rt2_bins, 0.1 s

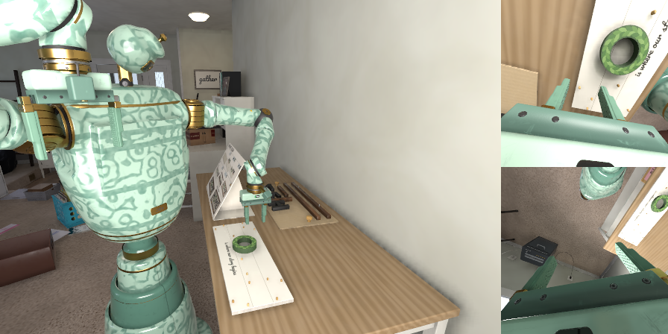R 330 -245 459, 0 0 -100, 0 100 0, 110. L 319 296 74, 0 0 -100, -63 -78 0, 54. Base. Camera 824 -424 548, -57 77 -29, 81 59 -1

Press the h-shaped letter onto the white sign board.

0 128 128 128 128 128 128 0 123 150 128 128 128 128 181 128 128 128
